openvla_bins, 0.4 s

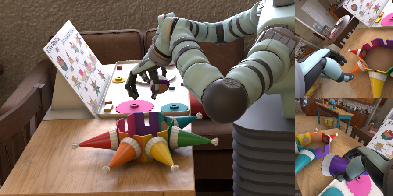R 29 -67 1672, 26 96 -8, -94 23 -24, 41, tips 13 12 104, 18 67 105, 3 64 105. L -7 -8 1322, 7 92 38, 95 6 -31, 36, tips 13 -15 105, 18 -64 105, 3 -64 105. Base. Camera 716, -7 -92 -38

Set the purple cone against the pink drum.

114 138 104 102 178 110 85 128 128 128 128 128 128 128 128 128 128 128 128 128 128 128 115 128 128 128 128 128 128 128 128 128 128 128 128
